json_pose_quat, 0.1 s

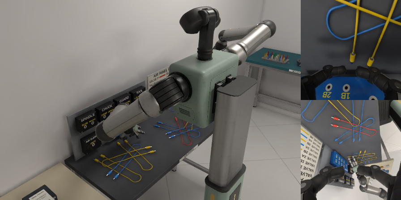R 348 -494 346, 18 55 -82, -95 32 0, 20, tips 0 -20 129, 23 99 132, 0 18 131, -23 103 129. L 536 34 55, 37 -14 -92, 22 97 -6, 15, tips 0 17 129, 23 -102 129, 0 -16 130, -23 -102 129. Base. Camera -526 971 1077, 60 -65 -47, -74 -67 -2
{"right": {"position": [0.348, -0.494, 0.346], "rotation": [0.243, -0.557, 0.774, 0.178], "gripper": 0.020, "thumb": [0.000, -0.020, 0.129], "index": [0.023, 0.099, 0.132], "middle": [0.000, 0.018, 0.131], "ring": [-0.023, 0.103, 0.129]}, "left": {"position": [0.536, 0.034, 0.055], "rotation": [0.194, 0.103, 0.974, -0.049], "gripper": 0.015, "thumb": [0.000, 0.017, 0.129], "index": [0.023, -0.102, 0.129], "middle": [0.000, -0.016, 0.130], "ring": [-0.023, -0.102, 0.129]}, "base": [0.000, 0.000, 0.000]}

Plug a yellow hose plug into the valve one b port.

{"right": {"position": [0.347, -0.493, 0.346], "rotation": [0.242, -0.557, 0.774, 0.178], "thumb": [0.000, -0.020, 0.128], "index": [0.023, 0.104, 0.128], "middle": [0.000, 0.019, 0.131]}, "left": {"position": [0.537, 0.033, 0.035], "rotation": [0.196, 0.102, 0.974, -0.051], "gripper": 0.016, "thumb": [0.000, 0.018, 0.129], "index": [0.023, -0.103, 0.130], "middle": [0.000, -0.016, 0.131]}}
